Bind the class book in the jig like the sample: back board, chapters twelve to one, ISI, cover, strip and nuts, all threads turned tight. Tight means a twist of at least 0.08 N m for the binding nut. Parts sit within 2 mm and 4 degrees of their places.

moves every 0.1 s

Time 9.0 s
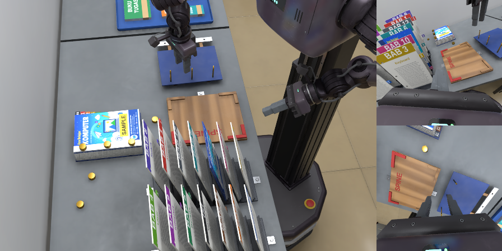C555 R494779506505600500449503586040e475673569 L553772454414551492512535593000e668704422

R511508519500517502500
R507504512500511501500
hold
hold
hold
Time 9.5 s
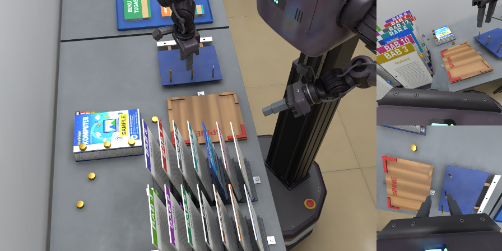C555 R496780510504600499462502592040e479674574 L553772454414551492512535593000e668704422

hold
R502499500
L502499501
hold
L502500500
hold
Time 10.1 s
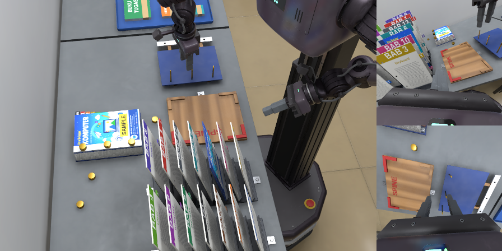C555 R496780510504600499461502592040e479674574 L553772454414551492512535593000e668704422

hold
R506502508501508501500
R511507516501516502500 L501500499
R512513519501517502500
R510518517501514502500e509506512
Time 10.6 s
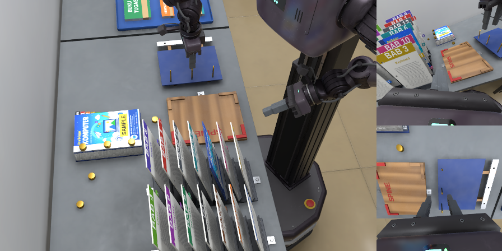C555 R500785517501600500481500598040e482675578 L553772454414551492512536593000e668704421

R505520510500508502500
R502518504500503501500
R500511500
hold
hold
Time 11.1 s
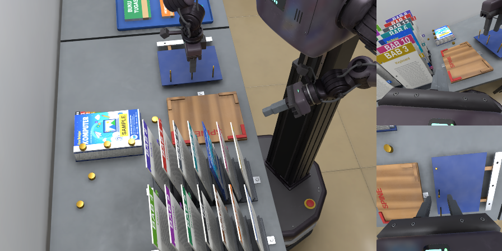C555 R500791518500600500486500599040e483678578 L553772454414551492512535593000e668704421

hold
hold
hold
hold
R502505500
R502512500
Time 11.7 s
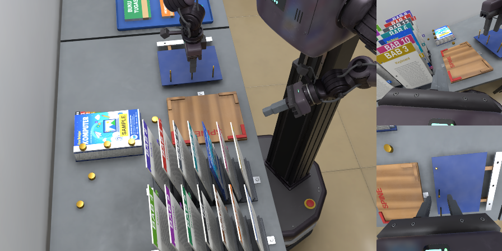C555 R501792518500600500486500599040e483678577 L553772454414551492512536593000e668704421

R502521499
R501526499
R501523500
R501515501
R502507500
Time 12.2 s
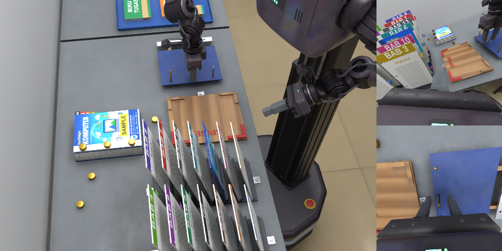C555 R501804518500600500486500599040e479683572 L553772454414551492512535593000e668704421

hold
hold
hold
R500499500500500500460
hold
hold
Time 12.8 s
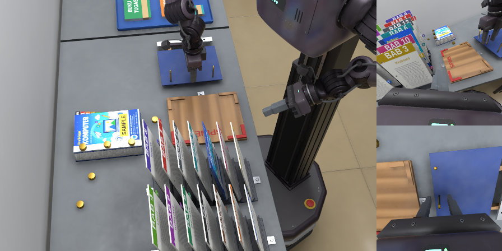C555 R501804518500600500486500599040e479683571 L553772454414551492512535593000e668704421

hold
hold
hold
hold
hold
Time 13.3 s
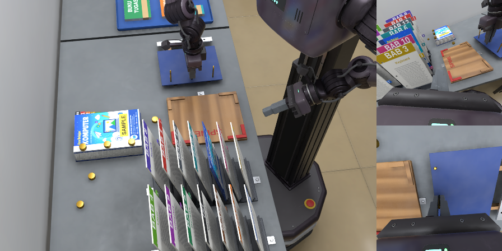C555 R501804518500600500486500599005e479683571 L553772454414551492512535593000e668704421

R501496500
R501490500
R501485500
R502482500
R502486500
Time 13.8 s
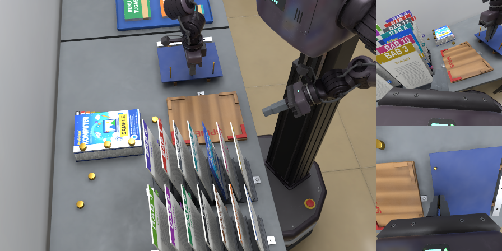C555 R501798518500600500486500599005e481681575 L553772454414551492512535593000e668704421

R501494500
hold
hold
hold
R503499493
